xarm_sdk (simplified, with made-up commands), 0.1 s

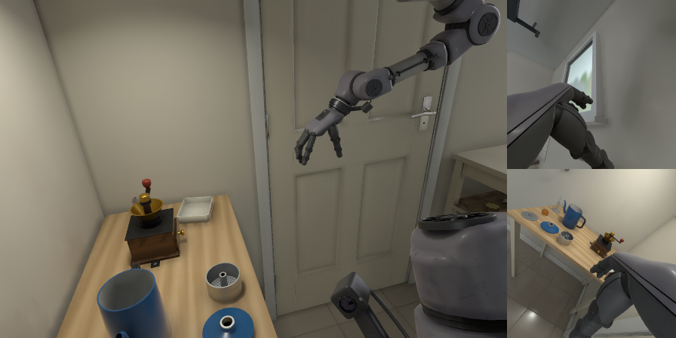R 146 -263 1027, 0 0 -100, 100 0 0, 96, tips 15 -12 123, 26 105 124, 5 106 125, -16 106 122, -40 102 103. L 550 481 1213, 95 22 -22, -7 -53 -85, 96, tips 15 12 123, 26 -105 124, 5 -106 125, -16 -106 122, -40 -102 103. Base. Camera 512 475 1360, -19 -89 -41, -97 24 -7
right.set_servo_cartesian([146.1, -263.0, 1027.1, -179.9, -0.1, 90.0])
right.set_gripper_position(850)
right.move_thumb(15.0, -12.0, 123.1)
right.move_index(25.9, 105.4, 124.4)
right.move_middle(5.0, 106.3, 125.3)
right.move_ring(-16.1, 106.2, 121.7)
right.move_little(-39.7, 102.0, 103.2)
left.set_servo_cartesian([550.0, 480.9, 1213.4, -104.3, -29.1, -69.7])
left.set_gripper_position(850)
left.move_thumb(15.0, 12.0, 123.1)
left.move_index(25.9, -105.5, 124.4)
left.move_middle(5.0, -106.2, 125.3)
left.move_ring(-16.1, -106.3, 121.7)
left.move_little(-39.7, -102.0, 103.2)
base.move(0.0, 0.0, 0.0)

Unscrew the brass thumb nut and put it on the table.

right.set_servo_cartesian([146.4, -263.1, 1027.3, -180.0, 0.0, 90.0])
left.set_servo_cartesian([565.8, 449.6, 1248.2, -108.3, -22.9, -89.0])
left.move_thumb(15.0, 11.9, 123.1)
left.move_index(25.9, -105.4, 124.4)
